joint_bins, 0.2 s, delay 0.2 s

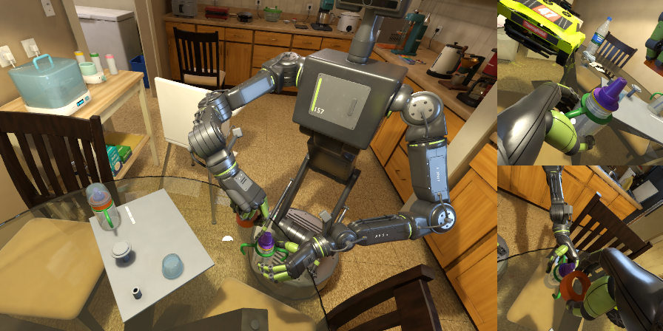R joints 72 19 -59 71 95 -84 -53, 523 -23 211, 0 0 -100, -16 99 0, 48, tips 15 15 124, 24 77 126, 6 77 125, -10 42 56, -22 42 51. L joints 17 34 -48 98 8 -17 103, 504 45 59, 24 -88 -42, -97 -26 -1, 53, tips 16 -13 124, 22 -81 126, 4 -81 125, -12 -78 121, -28 -76 109. Torso joints 424. Base. Camera 855 182 693, -65 -42 -64, -60 80 8

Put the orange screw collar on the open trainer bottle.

122 119 125 118 125 130 115 87 128 128 128 128 128 128 128 128 128 128 128 128 128 128 128 128 128 128 128 128 128 128 101 128 128 128 128 128 128 128 128 128 128 128 128 128 128 128 128 128 128 128
